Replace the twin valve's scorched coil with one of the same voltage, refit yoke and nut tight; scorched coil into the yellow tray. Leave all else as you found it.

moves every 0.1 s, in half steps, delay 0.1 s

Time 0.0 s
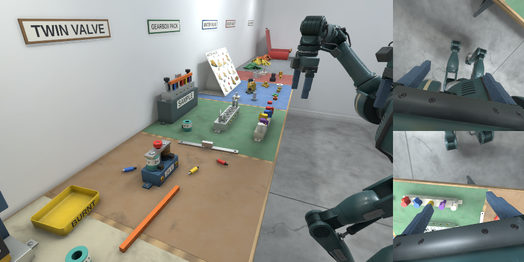C526 R595557445500600499490499401110e643516500 L621550373500600499511501599110e634514302

hold
B501501500
B504504501
B508508501
B513512502
B517516502
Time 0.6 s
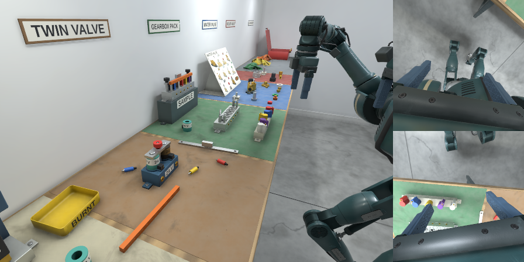C526 R593557443499600499490499401110e641516499 L619550371500600499511501599110e633514301

B521520503
B525523503
B528526504
B531529505
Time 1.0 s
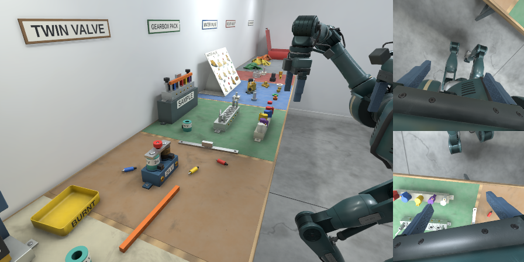C526 R583557435499600499491499400110e631516491 L610550364500600499510501600110e624514293

B533532505
B536534505
B538536505
B539537506
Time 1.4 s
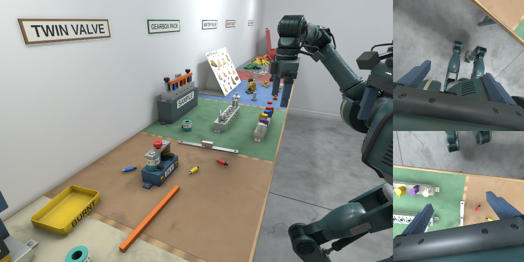C526 R567557422500600499492499400110e614516479 L595550351500600499508501600110e610514280

B540538506
B541539506
B542539506
B541539506
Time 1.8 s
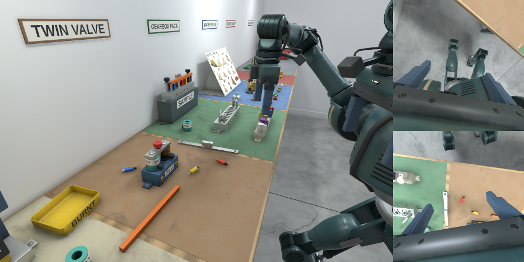C526 R548557405500600499494499400110e594516463 L577550335500600499507501600110e593514265

B540539506
B539538505
B538536505
B536534505
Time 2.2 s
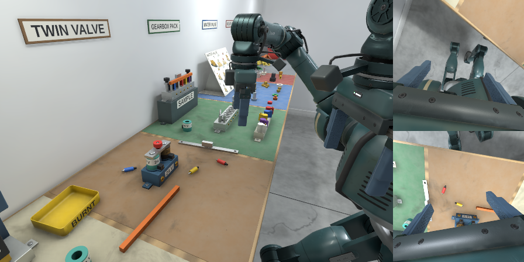C526 R529557388500600500495500400110e574516447 L559550318500600499505501600110e577514248

B534531505
B531529505
B528526504
B524523503
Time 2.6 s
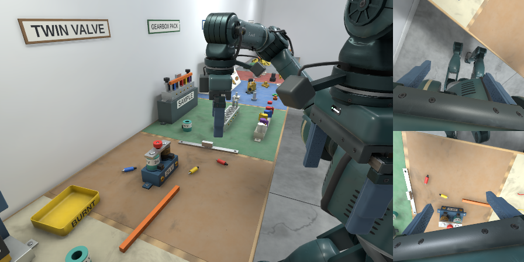C526 R513557374500600500497500400110e557516433 L544550304500600499503501600110e563514235

B521520503
B517517503
B513513502
B509508501
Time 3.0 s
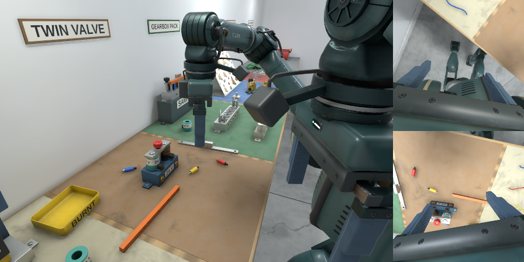C526 R503557364500600500498500400110e547516424 L535550295500600499502501600110e554514225

B505504500
hold
hold
hold
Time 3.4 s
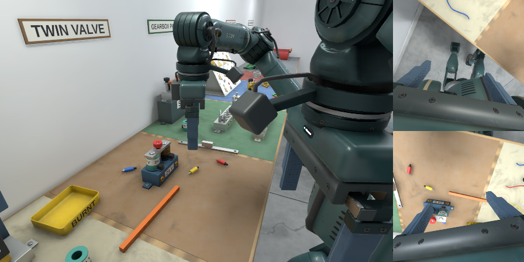C526 R500557362500600500498500400110e544516421 L532550292500600499502501600110e552514223

hold
hold
R494502507500516500465
R489506514500532500500
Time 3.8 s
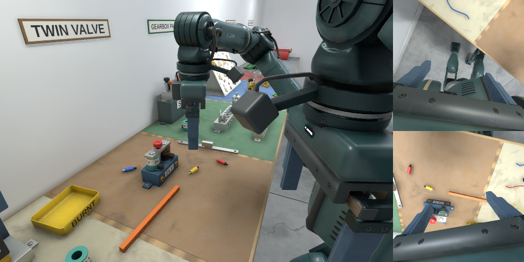C526 R500557362500600500497500400110e544516421 L532550293500600499502501600110e552514223

R486508520500538500500
R486508520500538500500
R488506518500538500500e508496502
R488506518500538500500e510494502
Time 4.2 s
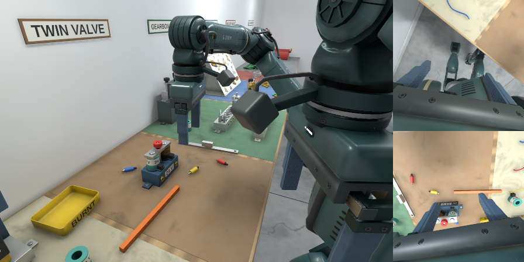C526 R497559366500600500469499405076e545516423 L532550293500600499502501600110e552514223

R486506518500536500500e508496502
R486508518500536500500
R488508518502538500500
R488506518502538500500
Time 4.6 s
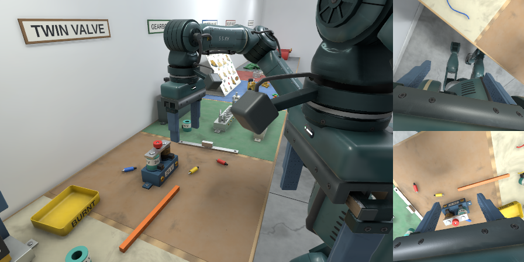C526 R494561370500600499445500417075e546515423 L532550293500600499502501600110e552514223

R486506518500538500500
R486508518500538502500
R486508518500538502500e506494501
R488506518500536500500e504496499
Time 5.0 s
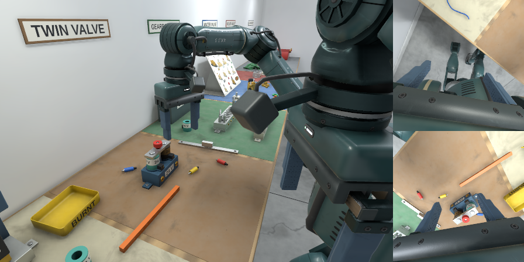C526 R492562373499600500423499436075e547516424 L532550293500600499502501600110e552514223

R488506518500536500500e494508507
R486508518500538500500e492514511
R486508518500538500500
R488508518502536500500
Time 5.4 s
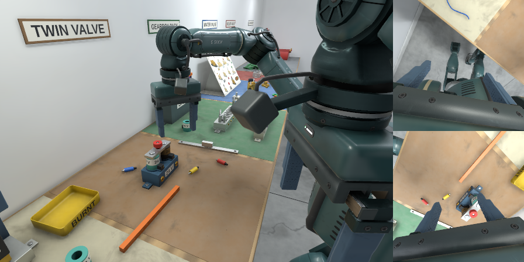C526 R489563377500600500408500460075e546516425 L532550293500600499502501600110e552514223

R488508518502536500500
R486508518500538500500e492514509
R486508518500538500500e492516511
R486508520500538500500e497508505
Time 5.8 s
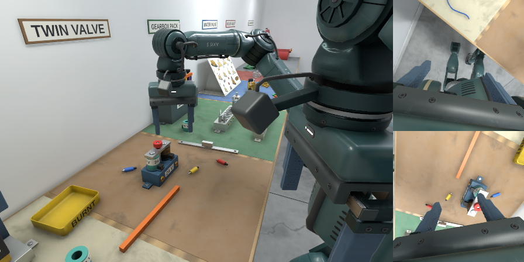C526 R486565381500600500401500487075e546518425 L532550292500600499502501600110e552514223

R488506518500538500500
R489506516500536500500
R486506518500536500500e494510507
R486508518500538500500e492514509
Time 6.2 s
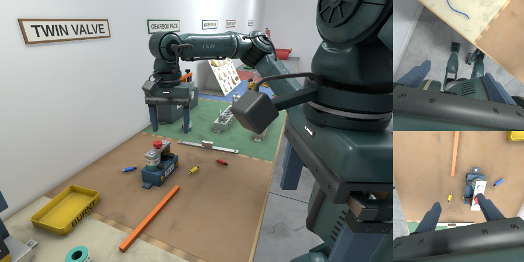C526 R483567385500600500401500514075e545519426 L532550292500600499502501600110e552514223

R486508518500538500500
R488506518502536500500
R488508518502536500500
R486508518500538502500e494514509
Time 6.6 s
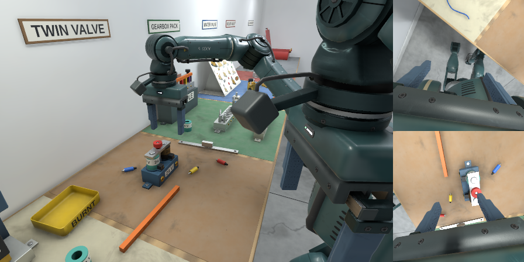C526 R480568389500600500409500541075e544521427 L532550292500600499502501600110e552514223

R486508518500538502500e492516509
R488506518500538500500
R488506518500538500500
R486508518500536500500e493508503
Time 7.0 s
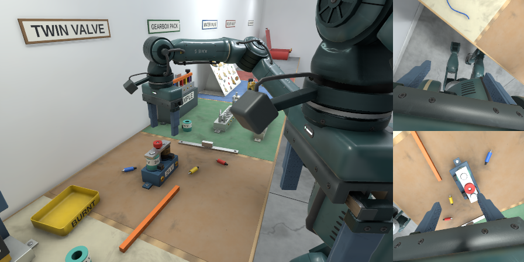C526 R477570393500600500427500568075e543523428 L532550292500600499502501600110e552514223

R486508518500536500500e491516506
R486508518500538500500
R486508518502538500500
R489506516502534500500
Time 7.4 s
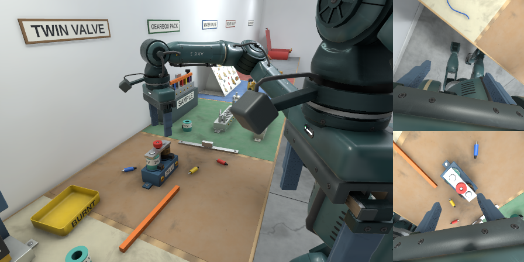C526 R475571396500600500446500584075e541525429 L532550293500600499502501600110e552514223

R494504511500522500500
R497500504
hold
hold
